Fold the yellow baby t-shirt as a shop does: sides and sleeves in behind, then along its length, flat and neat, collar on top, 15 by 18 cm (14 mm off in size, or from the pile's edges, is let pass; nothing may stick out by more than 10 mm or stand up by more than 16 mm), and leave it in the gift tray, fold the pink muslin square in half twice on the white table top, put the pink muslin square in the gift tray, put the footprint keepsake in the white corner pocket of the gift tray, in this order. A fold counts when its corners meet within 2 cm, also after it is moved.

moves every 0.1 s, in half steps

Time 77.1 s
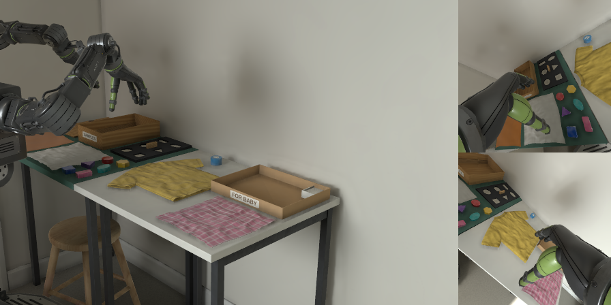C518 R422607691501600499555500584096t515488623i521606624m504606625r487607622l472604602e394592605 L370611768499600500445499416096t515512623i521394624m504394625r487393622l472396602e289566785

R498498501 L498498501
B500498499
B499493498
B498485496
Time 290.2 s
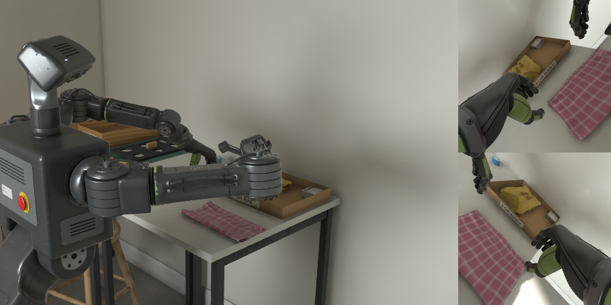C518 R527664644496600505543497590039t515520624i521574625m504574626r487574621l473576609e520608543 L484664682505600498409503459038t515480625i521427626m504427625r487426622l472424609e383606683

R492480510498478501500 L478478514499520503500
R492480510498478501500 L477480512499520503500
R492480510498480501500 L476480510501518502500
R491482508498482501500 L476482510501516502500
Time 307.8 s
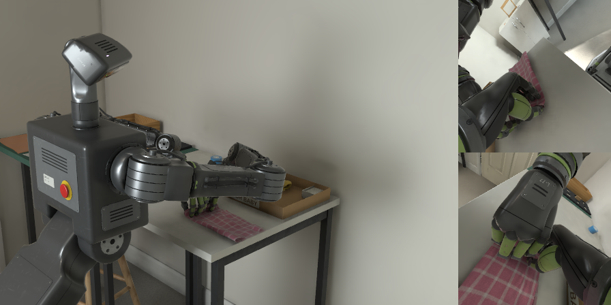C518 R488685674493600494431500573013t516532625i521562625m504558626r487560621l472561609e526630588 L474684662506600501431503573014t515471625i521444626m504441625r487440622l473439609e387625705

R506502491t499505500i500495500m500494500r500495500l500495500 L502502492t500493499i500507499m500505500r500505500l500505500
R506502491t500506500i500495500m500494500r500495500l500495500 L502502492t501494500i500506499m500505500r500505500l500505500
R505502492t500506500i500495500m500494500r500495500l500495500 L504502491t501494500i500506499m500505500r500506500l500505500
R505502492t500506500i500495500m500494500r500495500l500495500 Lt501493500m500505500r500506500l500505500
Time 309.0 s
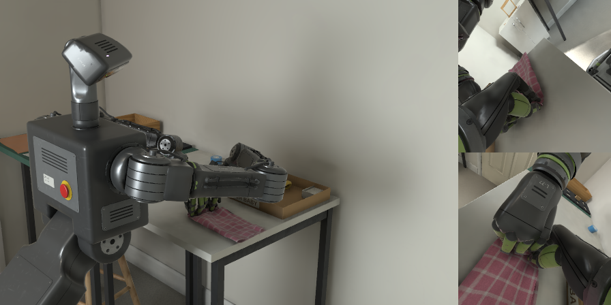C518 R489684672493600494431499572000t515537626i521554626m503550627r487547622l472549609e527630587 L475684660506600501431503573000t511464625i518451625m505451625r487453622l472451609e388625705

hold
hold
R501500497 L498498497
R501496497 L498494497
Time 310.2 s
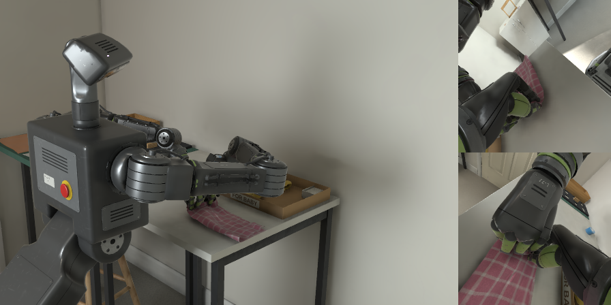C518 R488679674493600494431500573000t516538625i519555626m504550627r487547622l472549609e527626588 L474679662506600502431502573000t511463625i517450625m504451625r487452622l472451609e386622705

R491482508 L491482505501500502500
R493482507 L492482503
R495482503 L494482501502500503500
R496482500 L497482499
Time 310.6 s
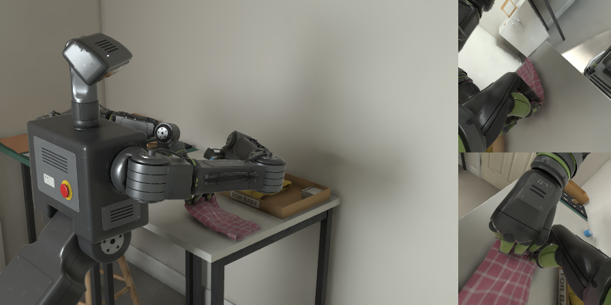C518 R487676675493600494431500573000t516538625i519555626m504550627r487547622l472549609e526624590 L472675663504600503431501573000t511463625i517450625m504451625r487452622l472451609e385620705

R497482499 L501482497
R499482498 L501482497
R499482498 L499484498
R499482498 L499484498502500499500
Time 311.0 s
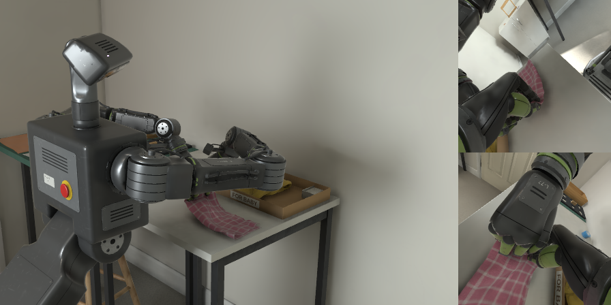C518 R486672676493600494431500573000t516538625i519555626m504550627r487547622l472549609e526623590 L472672663503600503431500573000t511463625i517450625m504451625r487452622l472451609e385619705

R499484498 L499484498
R499486498 L499486498e504490500
R499488498 L501488497e503490501
R501488497 L501488497e504492500
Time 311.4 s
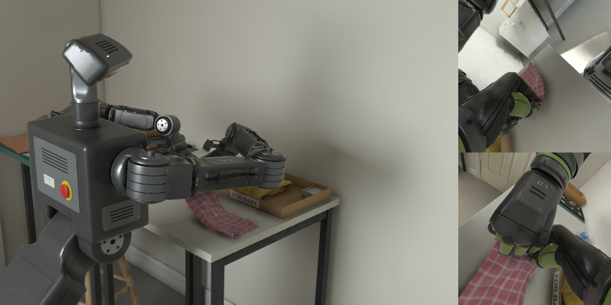C518 R486670676493600494431500573000t516538625i519555626m504550627r487547622l472549609e526622590 L472670663504600504431500573000t511463625i517450625m504451625r487452622l472451609e385617706

hold
hold
R499498498
hold
R501496497
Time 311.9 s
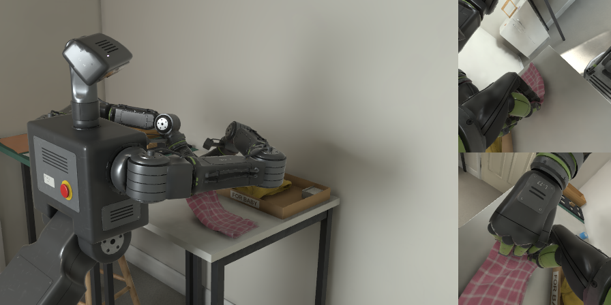C518 R486669676493600494431500573000t516538625i519555626m504550627r487547622l472549609e527621590 L472669663504600504431500573000t511463625i517450625m504451625r487452622l472451609e385616706

R504492495 L503492493
R508488490 L508488490
R510486486 L510486486
R512486485500498500500e507490489 L512484485501498502500
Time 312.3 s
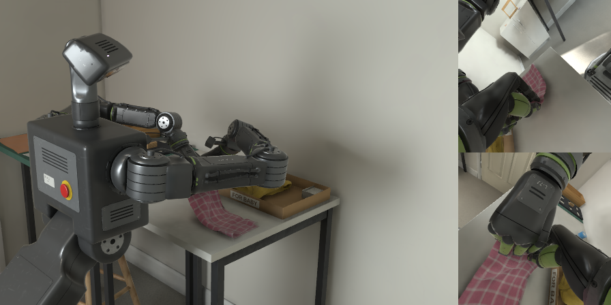C518 R488667674493600494431500573000t516538625i519555626m504550627r487547622l472549609e528620589 L474667661504600504431500573000t511463625i517450625m504451625r487452622l472451609e387615705

R512484485e507490489 L513484483
R514484484501498502500e508496486 L513486483
R516486481e510498482 L514486482
R518486480e511498479 L518486480503498501500
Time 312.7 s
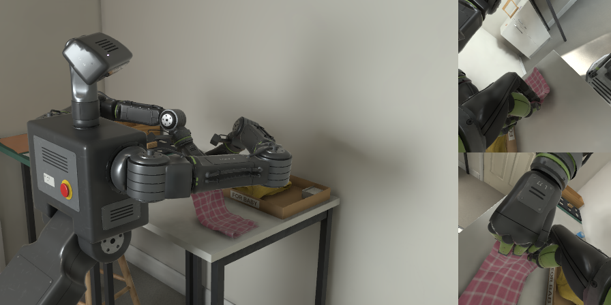C518 R491664671493600494430499572000t516538625i519555626m504550627r487547622l472549609e530618585 L477664658503600504431499572000t511463625i517450625m504451625r487452622l472451609e391613705

R520490478502500499500e511500479 L518488480
R520488478503500501500e511496479 L520488478
R520490476 L520490476
R520492476 L522492475
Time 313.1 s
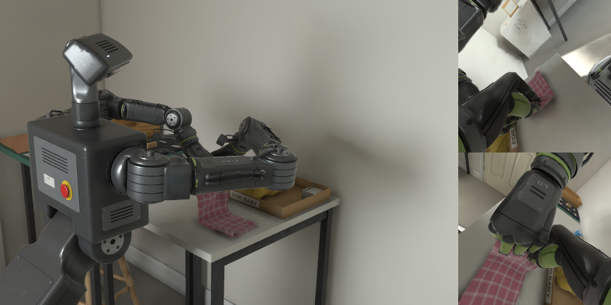C518 R496662666492600496430498572000t516538625i519555626m504550627r487547622l472549609e532618580 L482662653502600505430498572000t511463625i517450625m504451625r487452622l472451609e398612704

R523492476 L522492475501500502500
R523494476501498502500 L522494475
R522496475 L522496475
R522500475503500501500 L520500476
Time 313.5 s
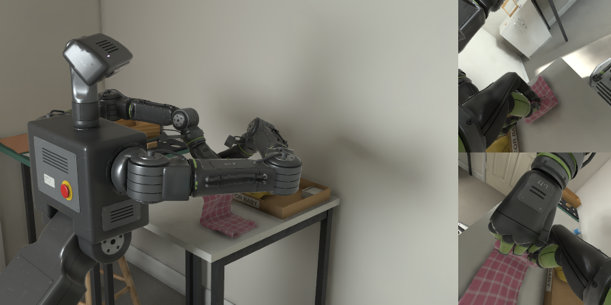C518 R501661661491600496430496571000t516538625i519555626m504550627r487547622l472549609e534619575 L487661648501600506430497572000t511463625i517450625m504451625r487452622l472451609e405611702

R521506477 L520506476503500501500
R520512478 L519512477
R520516478 L520516478e530502488
R518518480501500502500 L518518480e526498489
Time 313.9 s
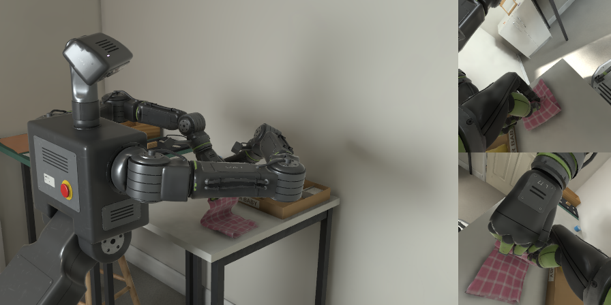C518 R506664656491600497430496571000t516539625i519555626m504550627r487547622l472549609e536621569 L492664643501600507430495572000t511463625i517450625m504451625r487452622l472451609e412611700

R518518480e505508478 L516516481500500500500e527506490
R516518481 L514516482501500502500e528512488
R515510486 L516514483e524506490
R511520484500500500500 L511520484
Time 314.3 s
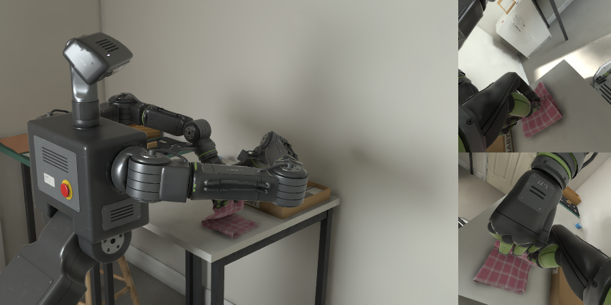C518 R509668652490599498430495571000t516539625i519555626m504550627r487547622l472549609e537622565 L495668640500600508430494572000t511463625i517450625m504451625r487452622l472451609e417612697

R512516485 L512516485
R510516486501500502500 L509516485501500502500
R510514489 L509514488
R510514489 L508512490
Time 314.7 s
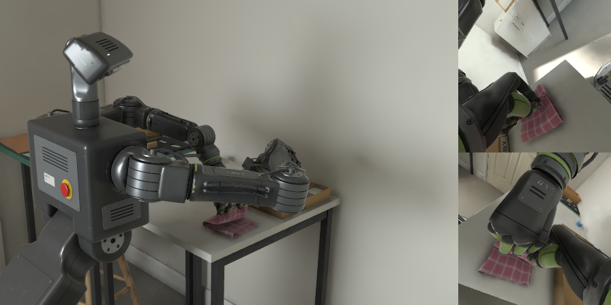C518 R512672650489599498430494571000t516539625i519555626m504550627r487547622l472549609e537624561 L498672637499600508430493572000t511463625i517450625m504451625r487452622l472451609e421614695

R508512490 L506512491
R506508494 L505510492502500499500
R501504497502500499500 L501506494
hold
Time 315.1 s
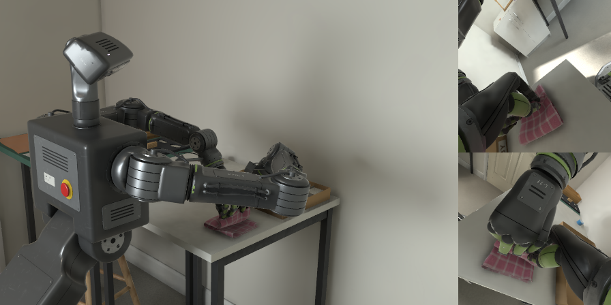C518 R513674648489599499430493571000t516539625i519555626m504550627r487547622l472549609e537626560 L499674636499600509430493572000t511463625i517450625m504451625r487452622l472451609e423615694

R497498499
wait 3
R498498501 L496498500
R497498502
hold
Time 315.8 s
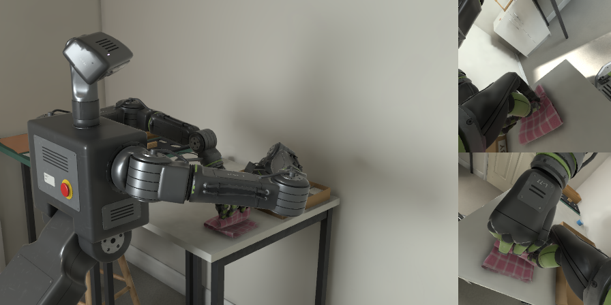C518 R513674649489599499430493571000t516539625i519555626m504550627r487547622l472549609e537626560 L499674636499600509430493572000t511463625i517450625m504451625r487452622l472451609e423615694

hold
hold
R499498498501500502500 L499498498501500502500
R501500497 L501500497
R504502495504502502500 L502502496502500503500
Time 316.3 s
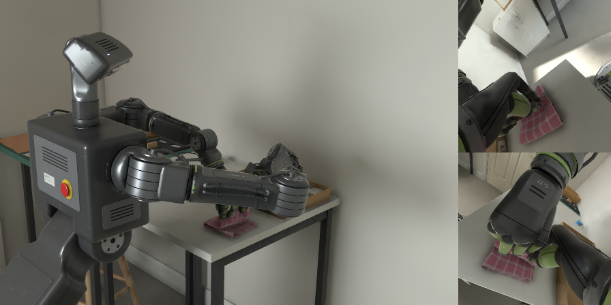C518 R513675648488599499430492571000t516539625i519555626m504550627r487547622l472549609e537626559 L499675635498600509430492571000t511463625i517450625m504451625r487452622l472451609e424615694

R506504494505502504500 L503504493505500504500
R507506493506500506500 L506506491506500506500
R509508492506500506500 L510506489506500506500
R511508491506500506500 L509508488506500506500
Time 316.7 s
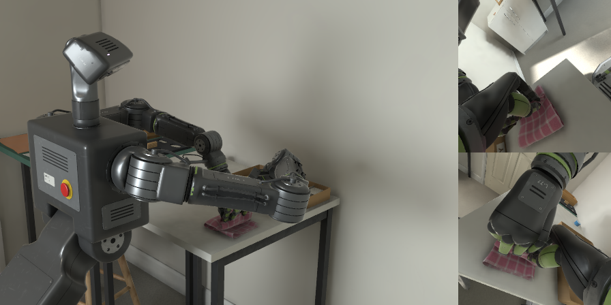C518 R515676647484599503431487571000t516539625i519555626m504550627r487547622l472549609e537629556 L501676634494599513431487571000t511463625i517450625m504450625r487452622l472451609e428615691

R511506491508500505500 L507508489508500505500
R511508491508500505500 L507508489508500505500
R509506492506500506500 L507508489506500506500
R507506493506500506500 L508506490506500506500
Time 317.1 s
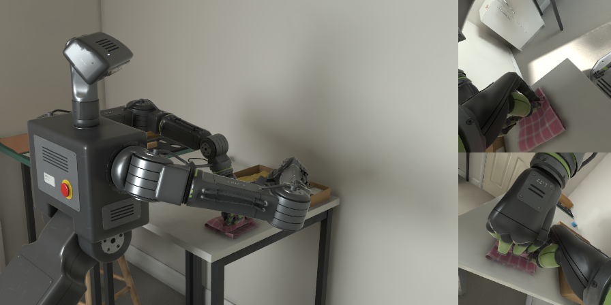C518 R517678645480598508431480570000t516539625i520555626m504550627r487547622l472549609e536632553 L503679632490598518432480570000t511463625i517450625m504450626r487452622l472451609e433614687

R506506494505500504500 L506504491505500504500
R504504495504500502500 L503502493504500502500
R502500499 L500500496
R500498500501500502500 L498500497501500502500
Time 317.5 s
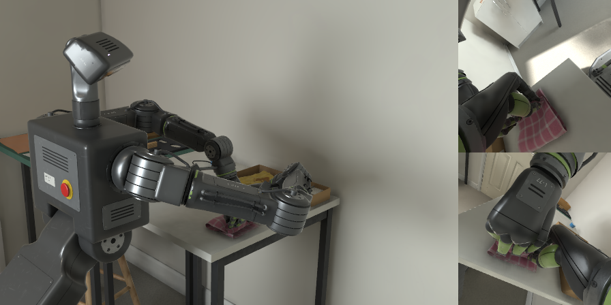C518 R518680644477597511432476569000t516539625i520555626m504550627r487547622l472549609e536633551 L505680631488597521432476570000t511463625i517450625m504450626r487452622l472451609e436614684

hold
L497498499
hold
hold
R497494502 L494494501
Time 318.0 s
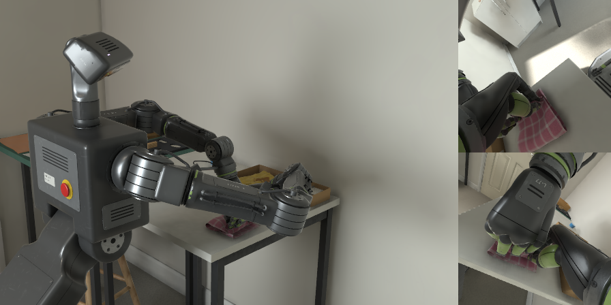C518 R518680644477597511432475569000t516539625i520555626m504550627r487547622l472549609e536634551 L505680631487597521433475570000t511463625i517449625m504450626r487452622l472451609e437614684

R493492504 L490490504
R491490508 L489488505
R491490508 L489490505
R494492506 L490492504
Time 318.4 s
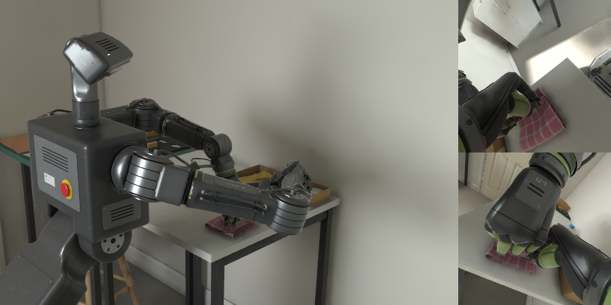C518 R517678645477597511432476569000t516539625i520555626m504550627r487547622l472549609e536633552 L503678632487597521432476570000t511463625i517449625m504450626r487452622l472451609e435613685

R496496505 L492496503
R498500504 L494500501
R498502501 L494504501e499498503
R498506501 L496506500e498500501
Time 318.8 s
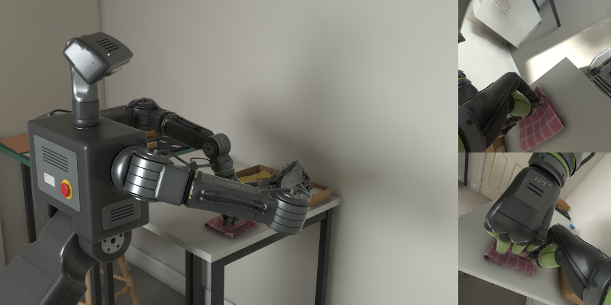C518 R517679646477597511432476569000t516539625i520555626m504550627r487547622l472549609e536633553 L502678632487597521432476570000t511463625i517449625m504450626r487452622l472451609e435613686

R498506501 L496506500e500502500
hold
hold
hold
R500498500499500498500t502522491i501488495m500493496r500502500l500502500 L497498499499500498500t506479492i502513495m500504497r500498500l500498500
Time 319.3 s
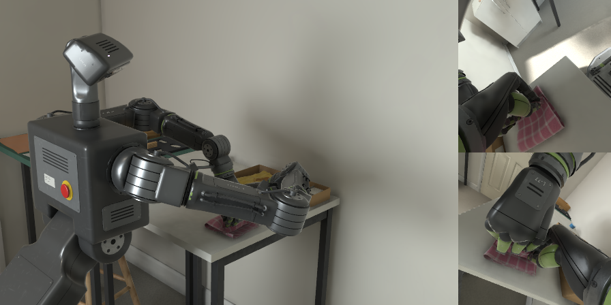C518 R517680646477597511432476569000t516539625i520555626m504550627r487547622l472549609e536634553 L502679632487597521432476570000t511463625i517449625m504450626r487452622l472451609e435613686

R500498500498500497500t500506496i501500498m499505498r500508500l498509501 L499496498496500498500t505494497i503500499m499493499r500492500l498491501
R500496500495500496500t499488499i501514499m500516499r500518501l499521501 L500496496495500496500t504511500i502483501m500483500r499482500l499480501
R501494497494500494500t499481500m500519499r500520501l500521500 L500494496494500494500t504517500i502480501m500479501r500480500l500479500
R501492494492500491500t499479501i500517500m500516500r501513500 L501494494493500493500t502519501i501482500m500484500r501487500
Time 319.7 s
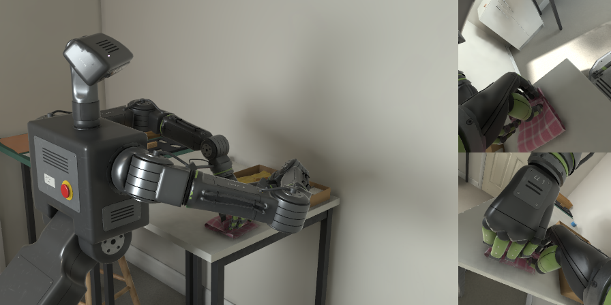C518 R518679645480598508431481570026t515527625i521567625m504567626r487566622l471570610e536633553 L503679631490598517432481571027t515474624i520433626m504432626r487433622l471430610e434614686

R501492494489500490500t500489500i500509500m500509500r501509499l501508499e505476504 L502492496492500491500t500510500i501490499r501490499l501492499
R501492494490500492500t500497500i500504500r500506499l501504499 L503492498491498489500t500503500l501495500
R501492494492500491500 L504492495489500490500m500499500r500496500l501497500
R501492494491500489500 L503492493489500490500
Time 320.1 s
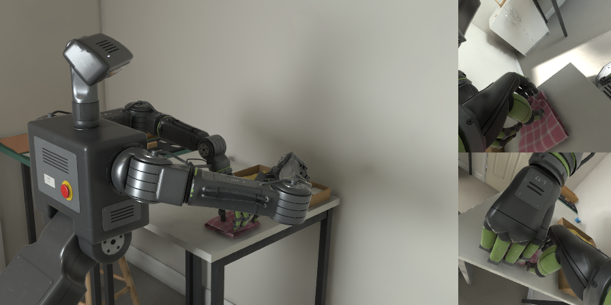C518 R519678644487599501431490571038t515520625i521573625m504573626r487573621l472575609e537629554 L505678630497599510431491571038t515480624i521427625m504427625r488426622l472424610e431616689

R502492496489500490500 L502494496492500491500
R501492497491500494500 L502494496493500493500
R501494497494500494500 L502494496493500493500
R500494496495498496500 L501496497494500494500
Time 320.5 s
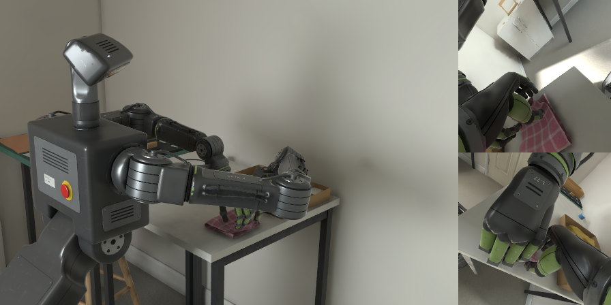C518 R520677643492600496431498572038t515520625i521573625m504573626r487573621l472575609e537626556 L506677629502600505430498572038t515480625i521427625m504427625r488426622l472424609e429619690

R498496497495498496500 L499498498
L499496498499500498500
hold
L497498499
hold
R498496501
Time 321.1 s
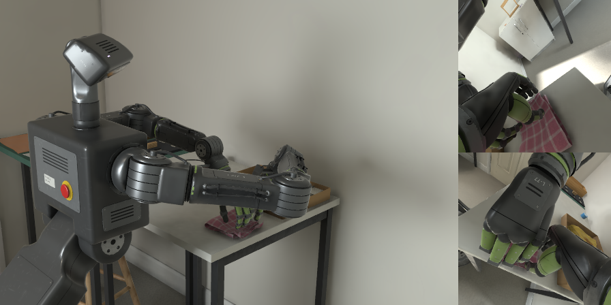C518 R521677642494600493430500571038t515520625i521573625m504573626r487573621l472575609e537625557 L506677629504600504430500572038t515480625i521427625m504427625r488426622l472424609e428619690

R498492501 L496492500
R498486501 L494486499
R498482501 L494482499
R498480501 L494482499
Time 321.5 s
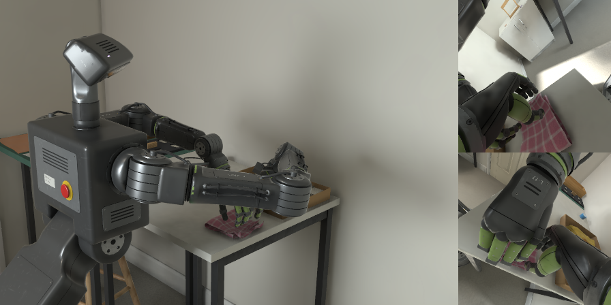C518 R521675643494600494430500571038t515520625i521573625m504573626r487573621l472575609e538624557 L506675629504600504430500572038t515480625i521427625m504427625r488426622l472424609e428618691

R498480501 L494482501
R498480501 L492482503
R498480501 L492480503
R499478503500502500500 L493480504
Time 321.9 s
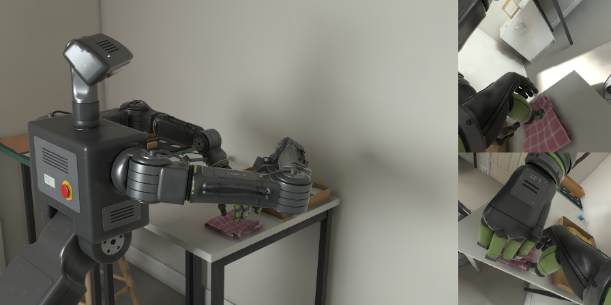C518 R521671643494600493430500571038t515520625i521573625m504573626r487573621l472575609e538623557 L505671629504600504430500572038t515480625i521427625m504427625r488426622l472424609e427616691

R501480502500506500500 L493482507498492501500e494482506
R501482502500512500500e502488492 L491482508498484501500
R502482499500518500500 L490482511497480499500
R502480499500522500500 L491482512497476499500
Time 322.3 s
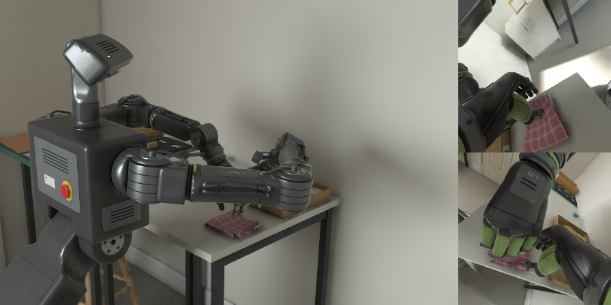C518 R522667643493600494436500577038t515520625i521573625m504573626r487573621l472575609e538620555 L503667631503600503423501564038t515480625i521427625m504427625r488426622l472424609e425612693

R503484498500524500500 L490484518497472502500
R508484497500524500500 L488482522497472502500
R507484496500524500500 L487484525496474500500
R507484496500524500500 L487484529497474499500
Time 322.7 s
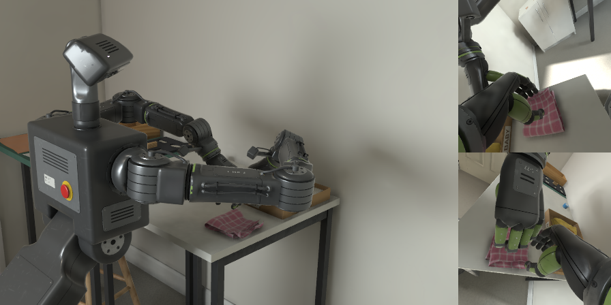C518 R523664643492600496450500586038t515520625i521573625m504573626r487573621l472575609e539618550 L501665635502600501413501549038t515480625i521427625m504427625r488426622l472424609e421609695

R509484495499522498500 L488484533498472501500
R509484492499522498500 L486484535497472502500
R511486491500522500500 L485484537496474500500
R514486492500522500500 L484486538498474501500
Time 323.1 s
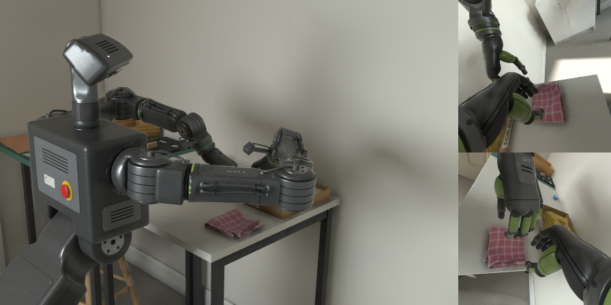C518 R526661641492600497467500595038t515520625i521573625m504573626r487573621l472575609e539616546 L499661643501600498404501528038t515480625i521427625m504427625r488426622l472424609e415608698

R512488493500522500500 L485488540498476501500
R511488491500522500500 L485488540497476502500
R511490491500520500500e498486482 L486488542498476501500e473490510
R513490490500518500500 L485490540498478501500e475492509
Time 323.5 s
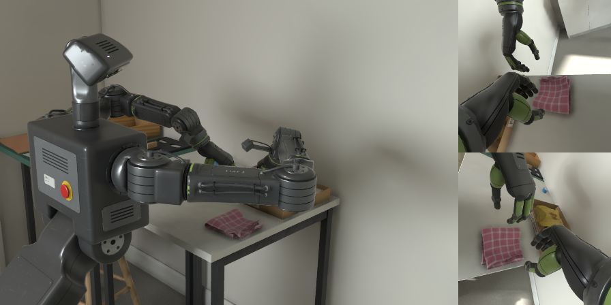C518 R529659640491600499483500599038t515520625i521573625m504573626r487573621l472575609e538614542 L496659652500600497400501509038t515480625i521427625m504427625r488426622l472424609e409606700

R513492490500518500500 L485492540498480501500e475496509
R509492492500516500500 L488492538497482499500e478498506
R509494492499514498500 L489494535497482499500e480498505
R509496492499514498500 L488494531498484501500e480494505
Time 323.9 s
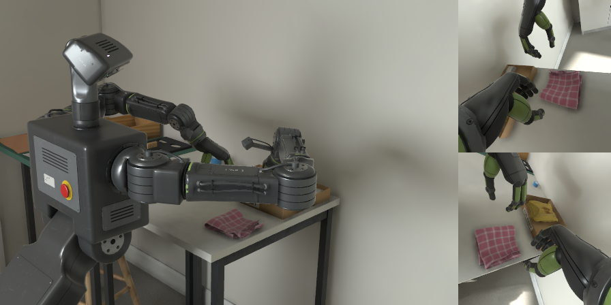C518 R532658638491600500496500600038t515520625i521573625m504573626r487573621l472575609e538612538 L494658660501600495400500495038t515480625i521427625m504427625r488426622l472424609e403605702

R504496495 L491496520
hold
hold
hold
hold
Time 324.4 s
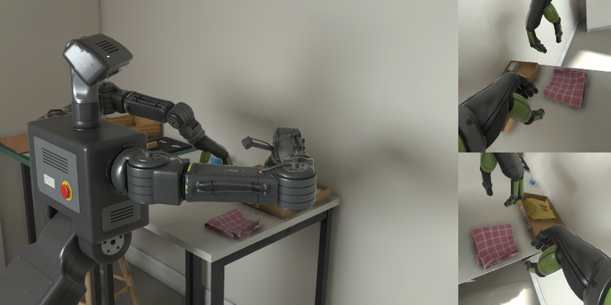C518 R533657637492600500499500600038t515520625i521573625m504573626r487573621l472575609e538612538 L493657663500600495400500491038t515480625i521427625m504427625r488426622l472424609e402605703

R496500500501494502500t500502500i500499500m500499500r500497500l500497500 L503498486501506502500t500496500i500504500m500503500r500504500l500504500
R494502501503488501500t500508499i500497500m500498500 L508500471501512502500t500493499i500503500m500501500
R494504501506486501500t500503500i500497500m500497500 L513502464502514503500t500497500i500503500m500503500
R491504501506484501500t500508498i500496499m500497499 L515504463502516503500t500493499i500503500
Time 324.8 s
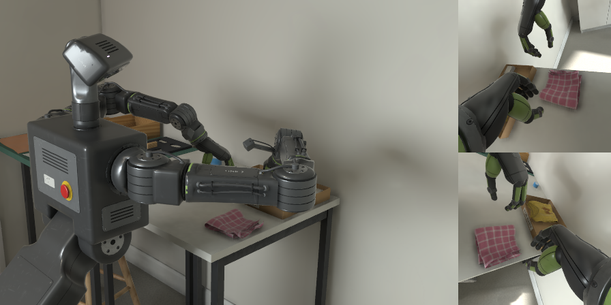C518 R532658638491600501492498600031t515525624i521571625m504571626r487571621l472573609e538614538 L495658658498600496400498498031t515475624i521430625m504429625r488430622l472428609e406605701

R491504501506482501500t500498500i500499500m500499500 L514504461502518503500t500501500i500501500m500499500
R491504501506480501500 L512504459503520505500m500501500
R491506501506480501500 L515504460503522505500i500499500
R492508503507480500500 L515506460503522505500m500501500
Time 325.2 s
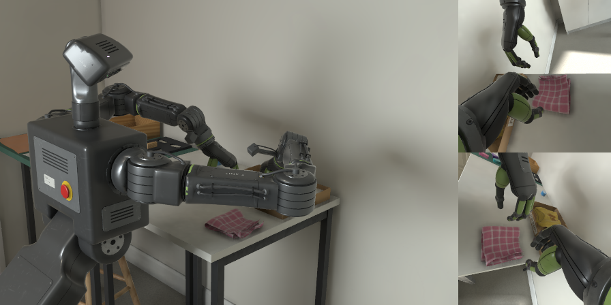C518 R531660638489599504478494597031t515524624i521570625m504570626r487571621l472573609e538616538 L498659649494600499401494513030t515475624i521431625m504430625r488430622l472428609e414605698

R490510504508478502500 L515508460503522505500
R489508502507478503500 L515508460504522502500
R491510501506478501500 L515508463504524502500
R491510501507476500500 L513510464503524505500
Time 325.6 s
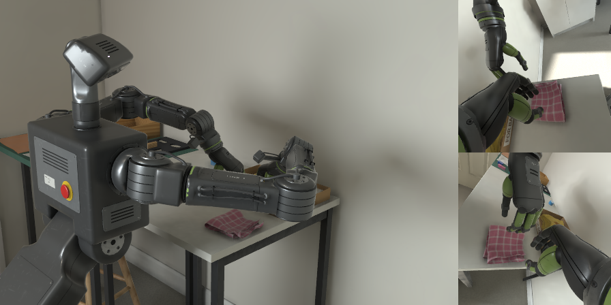C518 R529662638487599507462489592032t515524624i521570625m504570626r487571621l472573609e538620540 L502662641491600503405490530030t515476624i521430625m504430625r488430622l472428609e423606694

R492510503508476502500 L513512464504524507500e536504478
R494512501507476503500 L512512467503524505500e536504475
R493512500508476502500 L513512471503524505500e535504473
R491512501507476500500e500514514 L512512474503526505500
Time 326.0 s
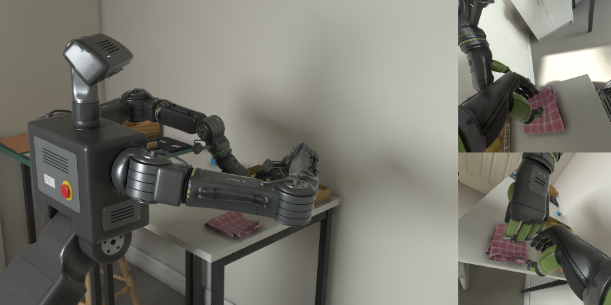C518 R528666639483598510446483582032t515524624i521570625m504570626r487571621l472573609e538624543 L505665634487599507413485547030t515476624i521430625m504430625r488430622l472428609e431607689

R493510500507476500500e500508519 L511510477503526505500
R494512501506478501500 L511512479503524505500
R494514499505486504500 L511514484503520505500
R494514499505492504500 L509514485503516505500
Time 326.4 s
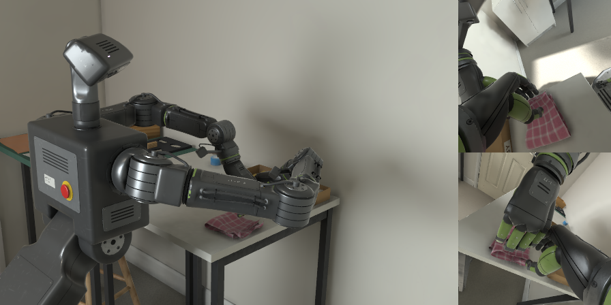C518 R527668639480597511434478572032t515524624i521570625m504570626r487571621l472573609e538626546 L508668629484598512423480561030t515476624i521430625m504430625r488430622l472428609e437609683

R494514499504496502500 L509514488506512506500
R494512501504498502500 L507514489506508506500
R496512500504498502500 L506514491505504504500
R497514499504498502500 L506514491505504504500
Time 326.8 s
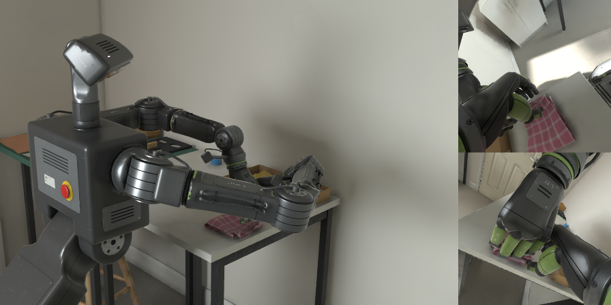C518 R526672639478597514433475569032t515524624i521570625m504570626r487571621l472573609e537629546 L510671627481597517429474565030t515476624i521430625m504430625r488430622l472428609e441611679

R496514500502498503500 L505514492505504504500
R494512499502498503500 L503514493505504504500e514518484
R497510499504498502500e498508501 L502514496504504502500e510526486
R497510499 L501512497502502503500e509522488
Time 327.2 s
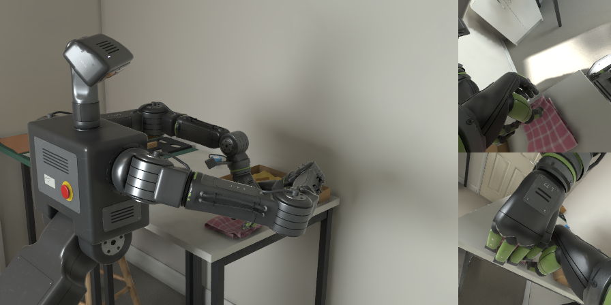C518 R526675639475596515432471568032t515524624i521570625m504570626r487571621l472573609e537631546 L512675626479595521432470567030t515476624i521430625m504430625r488430622l472428609e444615675

Le508514490
hold
hold
hold
